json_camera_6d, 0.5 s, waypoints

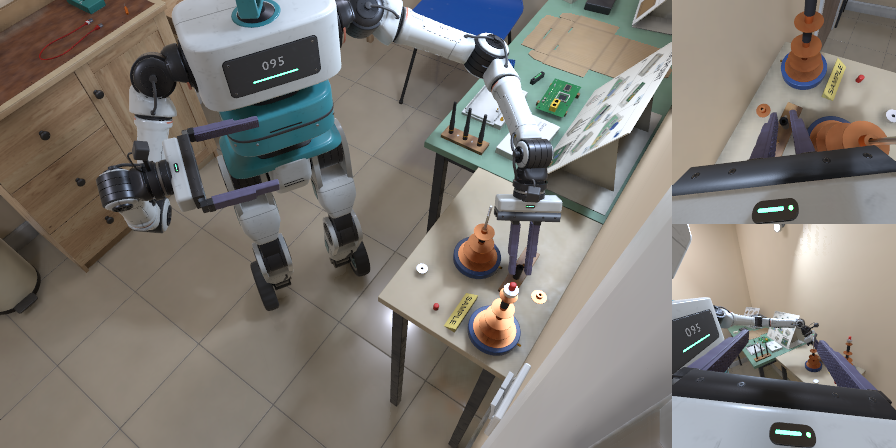R -136 -129 934, 94 -27 18, 32 88 -35, 128. L 412 99 1138, 1 95 32, -99 -3 12, 23. Base. Camera 1074, -8 -57 -82
{"right": {"position": [-0.136, -0.129, 0.934], "rotation": [0.067, -0.391, -0.918, 0.322, 0.879, -0.351], "gripper": 0.128}, "left": {"position": [0.412, 0.099, 1.138], "rotation": [-0.125, 0.321, -0.939, -0.992, -0.033, 0.120], "gripper": 0.023}, "base": [0.000, 0.000, 0.000]}

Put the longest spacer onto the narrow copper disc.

{"right": {"position": [-0.136, -0.129, 0.934], "rotation": [0.066, -0.391, -0.918, 0.320, 0.880, -0.352], "gripper": 0.128}, "left": {"position": [0.412, 0.086, 1.120], "rotation": [-0.123, 0.320, -0.939, -0.992, -0.035, 0.118], "gripper": 0.000}, "base": [0.000, 0.000, 0.000]}
